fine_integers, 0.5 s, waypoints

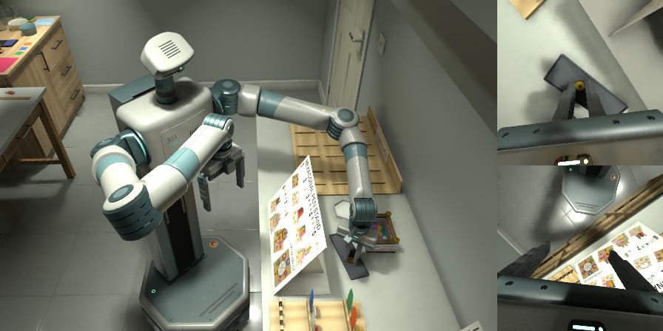R 359 -45 336, 0 0 -100, 0 100 0, 128. L 684 245 24, 0 0 -100, -96 -27 0, 21. Base. Camera 1036 -586 1227, -54 52 -67, 71 71 -3
35902,-4504,33646,3,-31396,27,12800,68444,24476,2383,-25070,18932,20,2102,0,0,0

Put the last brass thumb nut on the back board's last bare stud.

35891,-4498,33656,0,-31393,10,12800,68402,24451,4966,-25083,18942,28,1604,0,1,-2
